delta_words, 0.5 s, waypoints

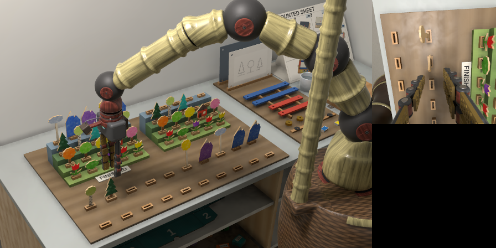R -179 1029 1332, 0 100 0, -57 0 82, 37. Base. Camera 1155, 2 55 84, 100 -4 0

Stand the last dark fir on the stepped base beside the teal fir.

R left 6 down 6 near 16 tipaway 0 B500500500
